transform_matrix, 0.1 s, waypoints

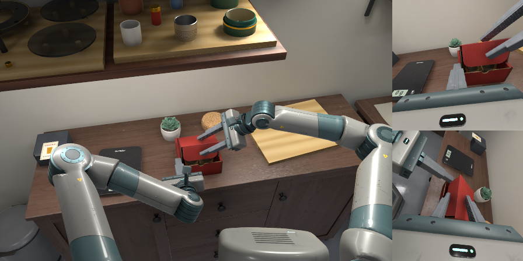R 642 -15 138, 26 67 -69, 94 0 34, 48. L 618 79 90, 93 1 -37, 1 -100 1, 0. Base. Camera -69 126 961, 69 -11 -72, -17 -99 -1
right matrix: -0.226 0.940 0.255 0.642 0.740 -0.005 0.673 -0.015 0.634 0.341 -0.694 0.138; gripper: 0.048
left matrix: 0.374 0.008 0.927 0.618 0.009 -1.000 0.005 0.079 0.927 0.006 -0.374 0.090; gripper: 0.000
base: 0.000 0.000 0.000

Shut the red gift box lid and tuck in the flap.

right matrix: -0.280 0.907 0.314 0.635 0.746 -0.001 0.666 -0.015 0.605 0.421 -0.676 0.127; gripper: 0.047
left matrix: 0.375 0.011 0.927 0.618 0.011 -1.000 0.007 0.078 0.927 0.007 -0.375 0.088; gripper: 0.003
